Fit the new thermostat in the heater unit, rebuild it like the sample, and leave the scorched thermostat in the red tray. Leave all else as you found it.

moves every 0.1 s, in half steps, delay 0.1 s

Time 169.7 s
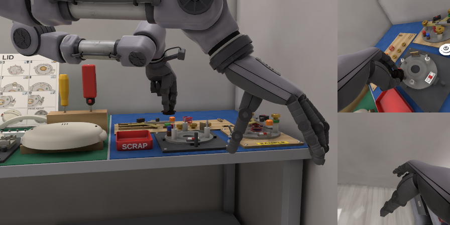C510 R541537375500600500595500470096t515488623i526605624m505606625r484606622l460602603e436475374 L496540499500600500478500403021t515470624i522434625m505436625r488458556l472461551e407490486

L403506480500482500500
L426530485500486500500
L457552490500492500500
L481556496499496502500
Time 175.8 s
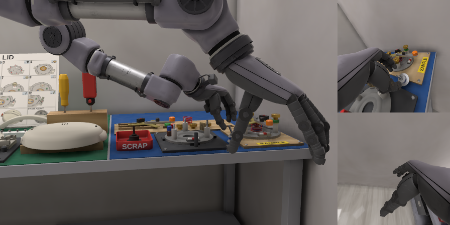C510 R540537375500600500595500470096t515488623i526605624m505606625r484606622l460602603e436475375 L543550494538592506447527419038t515480624i523427625m505427625r489460566l473462559e434490481

hold
L506516502
L513530502t501495500i500503500m500502500r500500499l500500499
L516532502t500500501i500501500m500501500r500501500l500500501
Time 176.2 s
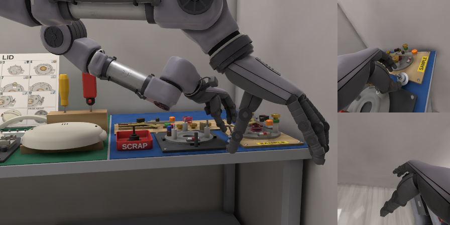C510 R541537375500600500595500470096t515488623i526605624m505606625r484606622l460602603e436475375 L545554494538592506447527419036t515479624i523428625m505427625r489460566l473462559e437489481

L513530502t500497500i500502500m500502500r500501500l500500501
L510528503t500501500i500499500m500499500r500500501
L509520502m500499500
L504510501
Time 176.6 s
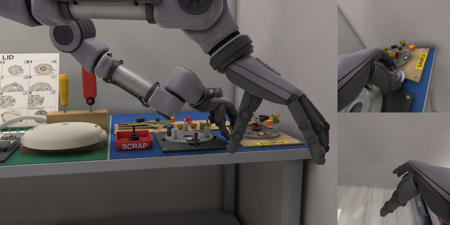C510 R541537375500600500595500470096t515488623i526605624m505606625r484606622l460602603e436475375 L547559494538592506447527419035t515478624i523428625m505428625r489460566l473462560e443488479

hold
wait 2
Lt500497500i500503500m500503500
L500502500t500495500i500505500m500505500
hold
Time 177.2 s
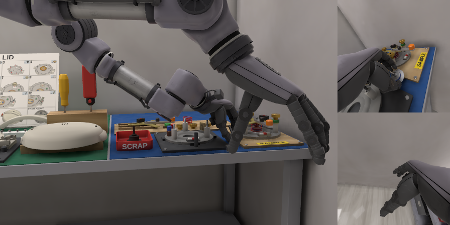C510 R541537375500600500595500470096t515488623i526605624m505606625r484606622l460602603e436475375 L547560494538592506447527419031t515476624i523430625m505430625r489460566l473462560e443488479

Lt500496500i500505500m500505500
Lt500497500i500505500m500505500
Lt500497500i500505500m500505500
Lt500501500i500500499m500505500
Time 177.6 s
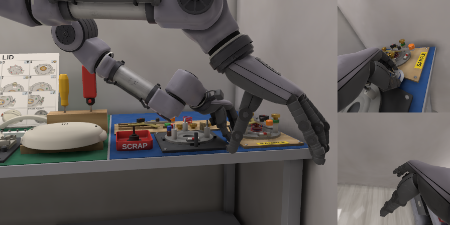C510 R541537375500600500595500470096t515488623i526605624m505606625r484606622l460602603e436475375 L547560494538592506447527419023t515473624i522435626m505436625r489460566l473462560e443488479

Lt500498500i500502500m500501500
Lt501492498i500505499m500502499r500500498l500500498
Lt501488497i499506499m500503498r500500497
L500494500r500500497l500500497
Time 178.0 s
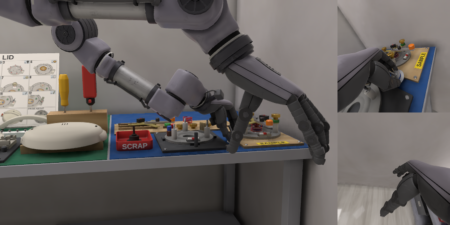C510 R541537375500600500595500470096t515488623i526605624m505606625r484606622l460602603e436475375 L547560494538592506447527419021t515472624i522435626m505437625r489460565l473462558e443488479

L500484500i499507498m500505498r500500497
L500472500r500500497l500500498
L500456500r500500497l500500498
L497440500500498500500
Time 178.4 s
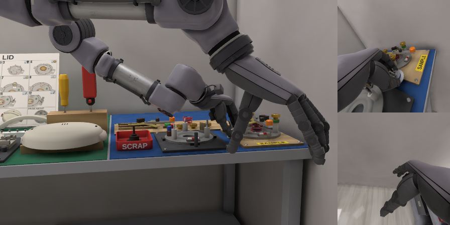C510 R541537375500600500595500470096t515488623i526605624m505606625r484606622l460602603e436475375 L547554494538592505447527419021t515472624i522436626m505437625r489460561l473462556e440489480

L490424503500496503500r500499497l500500498
L473430510499486512500
L443454520495472524500t501487497i499507498m500505498r500499497l500499498
L420482523490464530500t501486497i499508498m500506498r500499498l500499498
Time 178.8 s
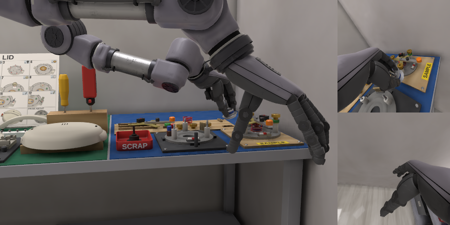C510 R541537375500600500595500470096t515488623i526605624m505606625r484606622l460602603e436475374 L540540497529595507454521413021t515472624i522436626m505437625r488459558l473462554e434490482

L414494525489460532500t501485496l500499498
L414506528488460533500r500499499
L418520529487460530500t502486496r500499499l500499499
L439542522488470523500i499509497m500507497
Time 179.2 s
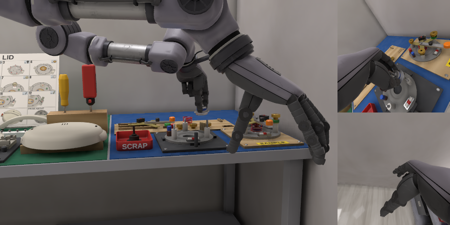C510 R541537375500600500595500470096t515488623i526605624m505606625r484606622l460602603e436475374 L521542502506600502478504402020t514471624i522436626m505437625r488458556l473461552e431490485

L469562512493484512500
L489564504
L498554499
L500534500
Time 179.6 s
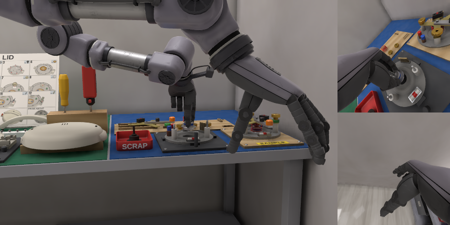C510 R540537375500600500595500470096t515488623i526605624m505606625r484606622l460602603e436475375 L517554503500600499485500401020t515472624i522436625m505437625r488457556l472460551e432490484

hold
L500502500
hold
hold
L502502501
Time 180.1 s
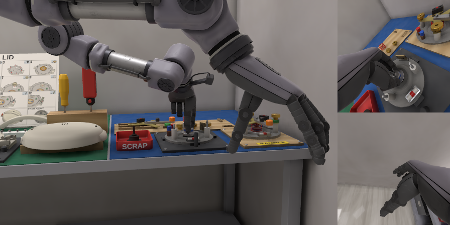C510 R540537375500600500595500470096t515488623i526605624m505606625r484606622l460602603e436475375 L517556503500600500485500401020t515472624i522436625m505437625r488457556l472460551e433490484

L500506503500502500500
L499508502500516500500
L500508500502530501500
L500506500500536500500
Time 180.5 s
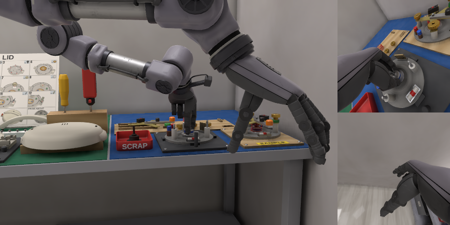C510 R540537375500600500595500470096t515488623i526605624m505606625r484606622l460602603e436475375 L517558503500600500474500403020t515472624i522436625m505437625r488457556l472460551e431490485

L500506500500538500500
L499506502500538500500
L500504500500534500500
L500502500500520497500
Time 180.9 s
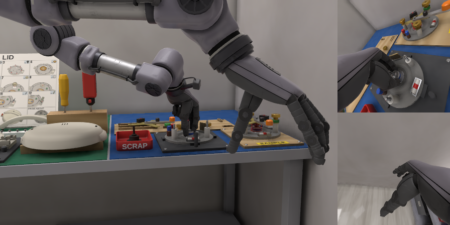C510 R541537375500600500595500470096t515488623i526605624m505606625r484606622l460602603e436475375 L517559503499600500448500414020t515472624i522436625m505437625r488457556l472460551e425490489

hold
L498502499500500500500
hold
Lt501489497i500506498m500504498
Lt500496499i500502499m500502499
Lt500501500i500499500m500499500
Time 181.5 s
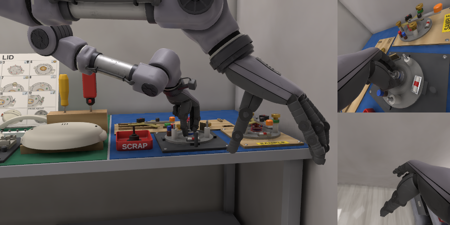C510 R541537375500600500595500470096t515488623i526605624m505606625r484606622l460602603e436475375 L517559503500600500446500416023t515473624i522435625m505436625r488457556l472460551e424490489

L500500500
Lt500501500i500499500m500499500
Li500499500m500499500
Lt500503500i500497500m500497500
Lt500507500i501493500m500493500r500501503l500501502
Lt500509500i501491500m500490500r500501505l500501504
Lt500506500r500501506l500501505
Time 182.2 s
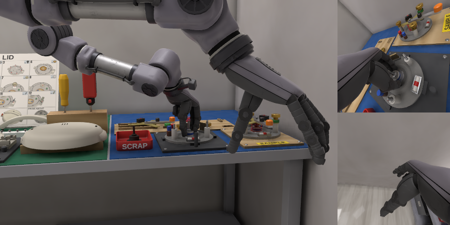C510 R541537375500600500595500470096t515488623i526605624m505606625r484606622l460602603e436475375 L517559503500600500446500416037t515480624i523428625m505429625r488458558l473461553e424490489

Lr500501506l500501505
Lr500501505l500501504
hold
Lr500501502
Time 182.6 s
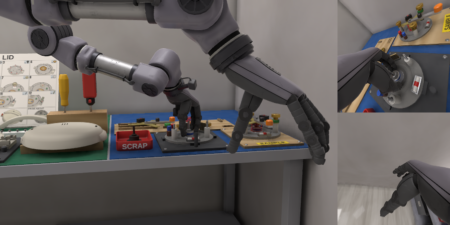C510 R541537375500600500595500470096t515488623i526605624m505606625r484606622l460602603e436475375 L517559503500600500446500416042t515482624i523424625m505425625r489459565l473462559e424490489

L500498500t501501500
L500478500
L499454502
L500430507
L501418518500498500500
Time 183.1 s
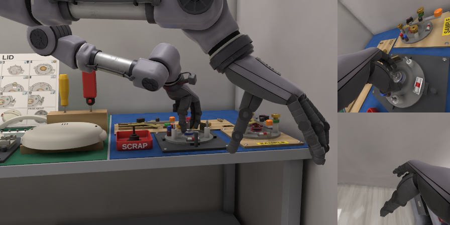C510 R541537375500600500595500470096t515488623i526605624m505606625r484606622l460602603e436475375 L516552503500600500446500416043t516483624i523424625m505425625r489460566l473462559e422489492

L502434554500494500500t499500500
L504462588499492502500
L505484606499490502500
L505496606500488500500
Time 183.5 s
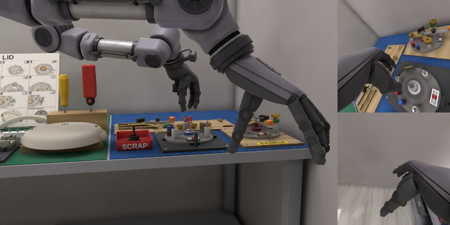C510 R541537375500600500595500470096t515488623i526605624m505606625r484606622l460602603e436475375 L517540517500600500450500413043t515483624i523424625m505425625r489460566l473462559e423484509

L504502608500486500500
L504500608500488500500
L506500609502488501500
L503504602503488500500
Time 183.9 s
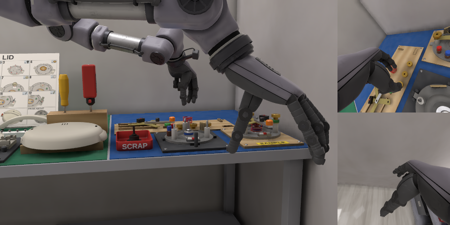C510 R541537375500600500595500470096t515488623i526605624m505606625r484606622l460602603e436475375 L518540541500600499458499409043t515483624i523424625m505425625r489460566l473462559e427474525

L504526585501490498500
L500550560500494500500
L500558530500496500500
L501554508
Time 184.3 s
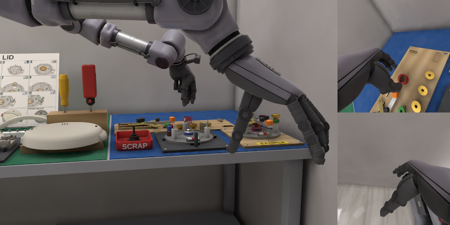C510 R541537375500600500595500470096t515488623i526605624m505606625r484606622l460602603e436475375 L518547558500600499465499406043t515483624i523424625m505425625r489460566l473462559e432473525

L501532496
hold
L500502500
hold
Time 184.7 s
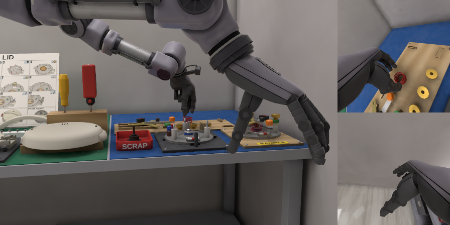C510 R540537375500600500595500470096t515488623i526605624m505606625r484606622l460602603e436475375 L519553558500600500465500406043t515483624i523424625m505425625r489460566l473462559e434475521

L500502500
L498516499
L500530497
L500532497
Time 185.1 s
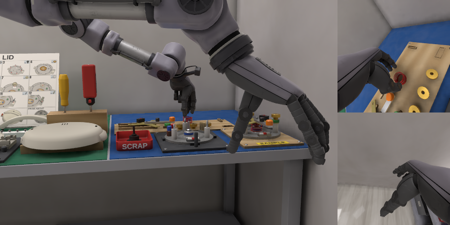C510 R541537375500600500595500470096t515488623i526605624m505606625r484606622l460602603e436475375 L518556558500600500465500406043t515483624i523424625m505425625r489460566l473462559e435477519

L498524499
L500514500
hold
hold
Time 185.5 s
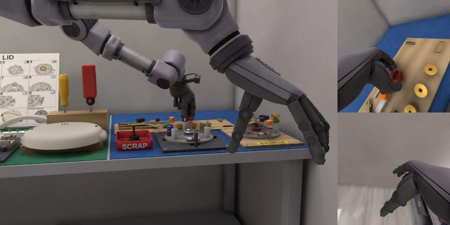C510 R541537375500600500595500470096t515488623i526605624m505606625r484606622l460602603e436475375 L518560557500600500465500406043t515483624i523424625m505425625r489460566l473462559e437478517

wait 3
Lt500497500i500503500m500503500
Lt500495500i500505500m500504500
Lm500504500
Lt500496500i500505500m500504500
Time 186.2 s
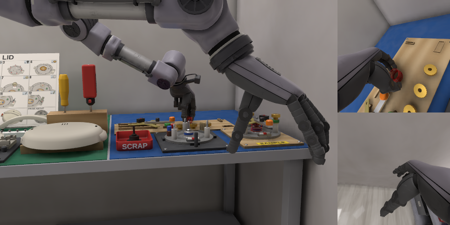C510 R541537375500600500595500470096t515488623i526605624m505606625r484606622l460602603e436475375 L518560557500600500465500406036t515479624i523428625m505428625r489460566l473462559e436478517

Lt500496500i500505500m500504500
Lt500496500i500505500m500504500
Lt500501500i500499500m500504500
Lt501498500i500502500m500501500
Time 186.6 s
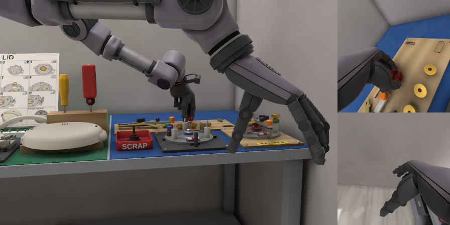C510 R541537375500600500595500470096t515488623i526605624m505606625r484606622l460602603e436475375 L518560557500600500465500406031t514477625i522431626m505432625r489460566l473462559e436478517

Lt501493499i500504499m500501499r500500499l500500499
Lt501490498i500505499m500502499r500500497l500500497
L499494502
L500482500t500491498i500505499m500504499r500500497l500500498
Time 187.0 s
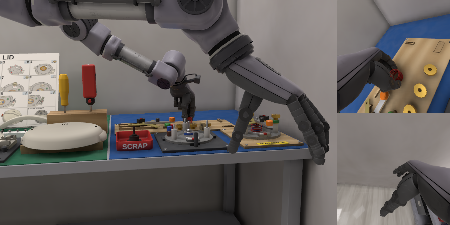C510 R541537375500600500595500470096t515488623i526605624m505606625r484606622l460602603e436475375 L518560557500600500465500406029t515476624i522432626m505432625r489460564l473462557e436478517

L500464500i500506499r500500497l500500498
L502444501l500500498
L499430492r500500497l500500498
L499424472500498500500t501489498m500505499l500499498
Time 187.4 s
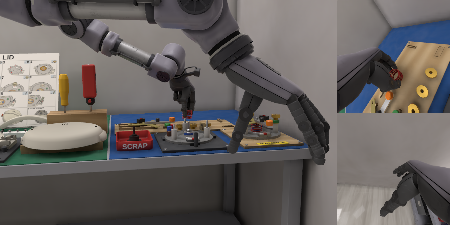C510 R541537375500600500595500470096t515488623i526605624m505606625r484606622l460602603e436475375 L518550557500600500465500406029t514476624i522432626m505432625r489460561l473462554e431474524

L498438446500494500500i499507498r500499497l500499498
L497468418499490502500t501488497m500505498l500499498
L497492398499488502500r500499498
L497500393500488500500r500499499l500499499
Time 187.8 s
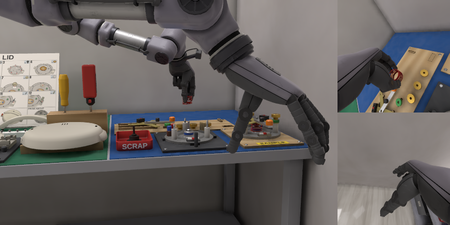C510 R541537375500600500595500470096t515488623i526605624m505606625r484606622l460602603e436475375 L518540543500600500470500405029t514476624i522432625m505433625r488459557l473461552e429477520

L497502398500488500500
L498500396500490500500t502488498r500499499l500499499
L497500393499490502500
L497502393499488502500
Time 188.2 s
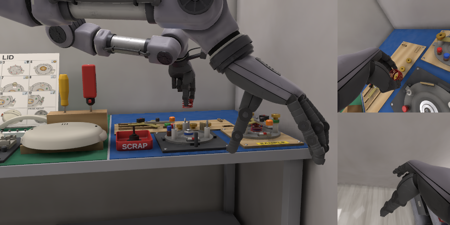C510 R541537375500600500595500470096t515488623i526605624m505606625r484606622l460602603e436475375 L517540521500600500478500402029t515476624i522432625m505433625r488458556l472460551e430486501

L497516410500490500500
L498544436500494500500
L497558468500496500500
L500552487
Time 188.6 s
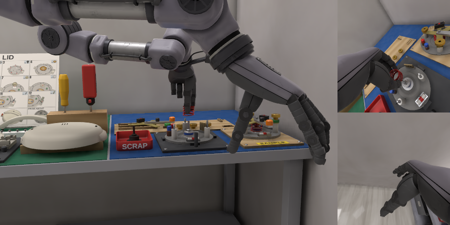C510 R540537374500600500595500470096t515488623i526605624m505606625r484606622l460602603e436475375 L517546504500600500484500401029t515476624i522432625m505433625r488458556l472460551e431490486

L501534498
L500516503
hold
hold
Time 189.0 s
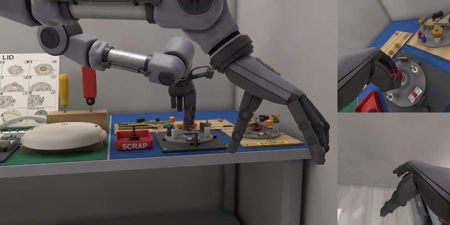C510 R541537375500600500595500470096t515488623i526605624m505606625r484606622l460602603e436475375 L517552503500600500485500401029t515476624i522432625m505433625r488458556l472460551e432490484

hold
L500504500
L500508500500502500500
L500510500500516500500
L499508502500530500500
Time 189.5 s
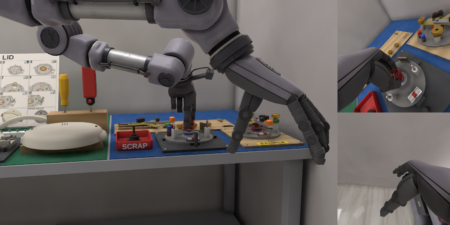C510 R541537375500600500595500470096t515488623i526605624m505606625r484606622l460602603e436475375 L517553503500600500483500401029t515476624i522432625m505433625r488458556l472460551e431490485

L499506502500536500500
L500504500500536500500
L500504500500536500500
L500502500500534500500
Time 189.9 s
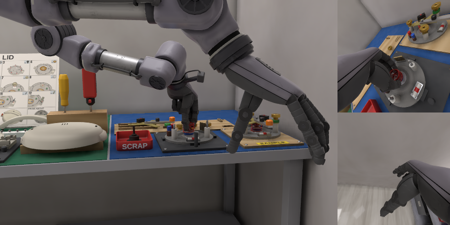C510 R541537375500600500595500470096t515488623i526605624m505606625r484606622l460602603e436475375 L517554503500600500458500409029t515476624i522432625m505433625r488458556l472460551e425490489

L500502500500522500500
hold
hold
Lt500488498r500499500
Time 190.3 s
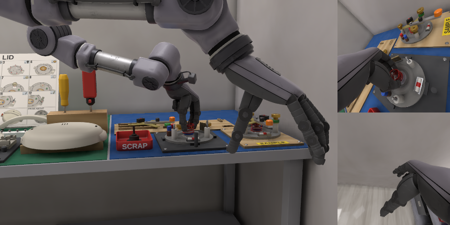C510 R541537375500600500595500470096t515488623i526605624m505606625r484606622l460602603e436475375 L517555503500600500446500416029t515476624i522432625m505433625r488458556l472460551e423490490

hold
L500504500
L500510500
L500512500
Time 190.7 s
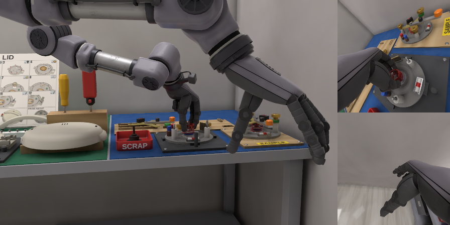C510 R541537375500600500595500470096t515488623i526605624m505606625r484606622l460602603e436475375 L517556503500600500446500416029t514476625i522432625m505433625r488457556l472460551e423490490

L500508500
L500504500
hold
hold
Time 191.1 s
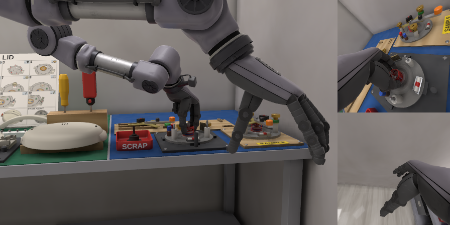C510 R541537375500600500595500470096t515488623i526605624m505606625r484606622l460602603e436475375 L517557503500600500446500416029t514476625i522432625m505432625r488457556l472460551e424490490

hold
hold
L498502499t502488497
hold
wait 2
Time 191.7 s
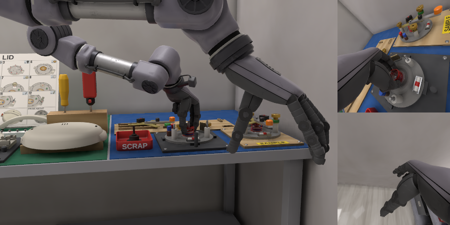C510 R541537375500600500595500470096t515488623i526605624m505606625r484606622l460602603e436475375 L516557503500600500446500416029t514476624i522432625m505432625r488457556l472460551e423490490

Lt501494499i500503499m500502499
Lt499500500i500501500m500501500
Lt500501500i500499500m500499500
hold
Lt500501500i500499500m500499500
L500500500i500499500m500499500
Lt500505500i501495500m500495500
Lt501506500i501493500m500493500r500502504l500501504
Lt501504500r500503506
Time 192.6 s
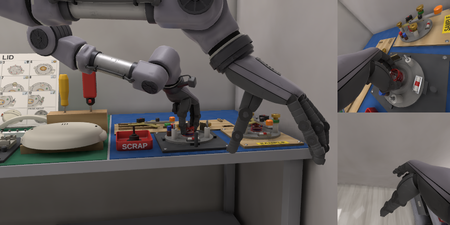C510 R541537375500600500595500470096t515488623i526605624m505606625r484606622l460602603e436475375 L516557503500600500446500416038t514481624i523427625m505428625r488457556l472460551e423490490

Lr500503507l500501504
Lr500501506l500501505
hold
Ll500501503
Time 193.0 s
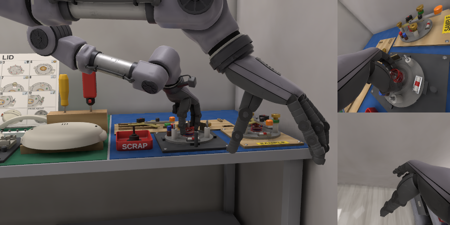C510 R541537375500600500595500470096t515488623i526605624m505606625r484606622l460602603e436475375 L516557503500600500446500416045t515483624i523423625m505424625r489460564l473462557e423490490

Lr500500501
L500488500l500500501
L500470500
L500456500
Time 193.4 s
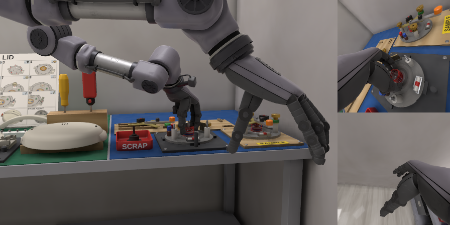C510 R541537375500600500595500470096t515488623i526605624m505606625r484606622l460602603e436475375 L516555503500600500446500416045t515483624i523423625m505424625r489460566l473462559e423490490

L500452500
L499462502
hold
L500498500
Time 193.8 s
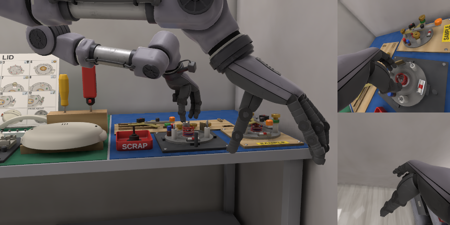C510 R541537375500600500595500470096t515488623i526605624m505606625r484606622l460602603e436475375 L516547503500600500446500416045t515483624i523423625m505424625r489460566l473462560e422489492

hold
hold
L499478502t500496500i500504500m500503500
L494458511498496499500t500493500i499507500m500506500
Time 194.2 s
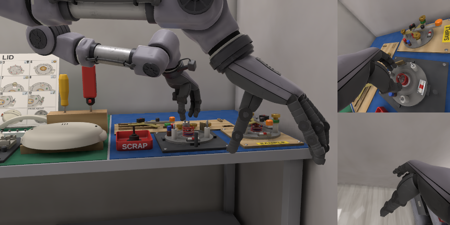C510 R540537374500600500595500470096t515488623i526605624m505606625r484606622l460602603e436475375 L516545503500600500446500416043t515483624i523424625m505424625r489460566l473462560e422489493

L480464543500482497500i500505500m500509500
L464486575501468496500t500495500i499505500m500504500
L453496592501460496500t500496500i500505500m500504500
L454498595502458497500t500496500
